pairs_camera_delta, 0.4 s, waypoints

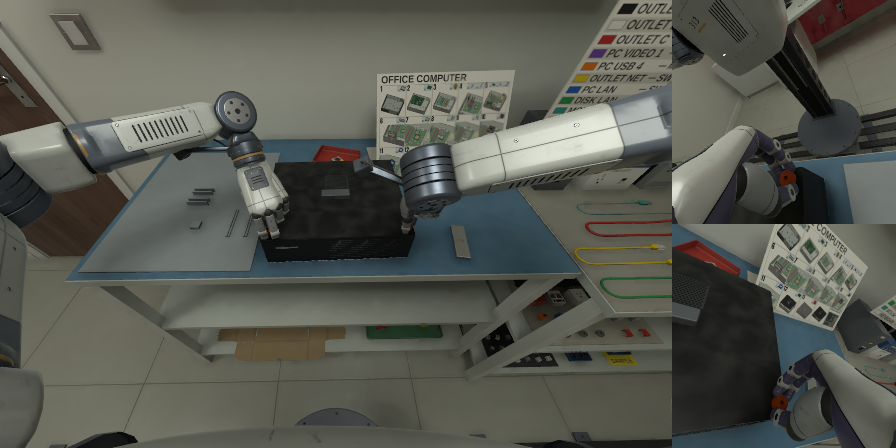R 155 -1 536, -2 68 74, 47 -64 60, 11, tips 14 33 124, 23 59 124, 6 60 124, -11 42 56, -22 42 51. L -148 11 527, 1 66 75, -47 -66 59, 11, tips 15 -33 124, 23 -59 125, 5 -59 125, -10 -42 56, -22 -42 51. Base. Head 1 48. Camera 506, 0 -67 -74

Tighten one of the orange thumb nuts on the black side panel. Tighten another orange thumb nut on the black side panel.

R: position x=+1 y=-1 z=+1 rotation rx=-0.4 ry=+33.7 rz=+35.9 grip=-11 thumb thumb_x=+2 thumb_y=+6 thumb_z=-2 index index_x=+0 index_y=-2 index_z=-1 middle middle_x=+0 middle_y=-2 middle_z=-1 ring ring_x=+0 ring_y=+0 ring_z=+0 little little_x=+1 little_y=-1 little_z=+1 | L: position x=+0 y=+0 z=-1 rotation rx=+0.0 ry=+32.8 rz=+37.4 grip=-11 thumb thumb_x=-1 thumb_y=-5 thumb_z=-1 index index_x=-1 index_y=+3 index_z=-1 middle middle_x=+0 middle_y=+2 middle_z=-1 ring ring_x=+0 ring_y=-1 ring_z=+0 little little_x=+0 little_y=+0 little_z=+0 | base forward=+0 left=+0 turn_left=+0.0
